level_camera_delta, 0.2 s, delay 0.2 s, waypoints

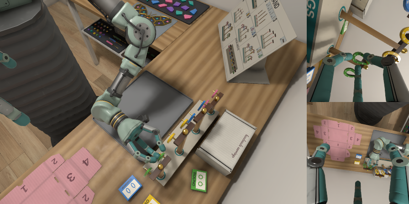R -290 254 167, 0 100 0, 87 0 50, 142, tips 0 -82 147, 71 41 147, -71 41 147. L -9 573 155, 76 10 -65, 59 -53 61, 32, tips 0 24 147, 21 -12 147, -21 -12 147. Base. Camera 690, -3 86 52, 100 3 0

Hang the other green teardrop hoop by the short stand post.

R500500500500500500500 L467485557501500501542t500521500i518490500m482489500 B500500500
